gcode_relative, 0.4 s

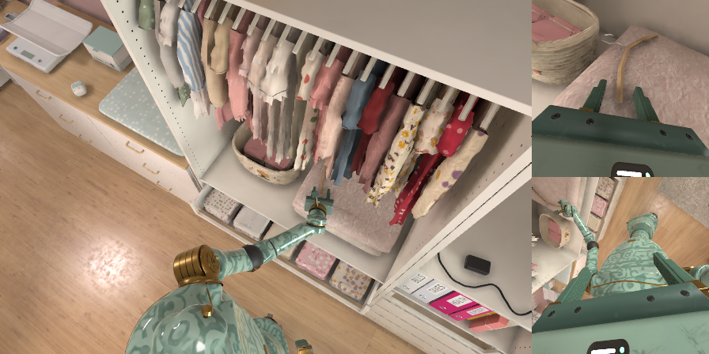R 243 -73 1644, -2 26 -96, -5 -96 -26, 110. L 496 566 1005, 37 80 -46, 91 -41 1, 48. Camera 231 -48 2449, 3 46 -89, 97 -22 -8

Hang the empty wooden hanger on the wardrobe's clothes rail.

T2 G91 G1 X0.1 Y0.2 Z-9.2
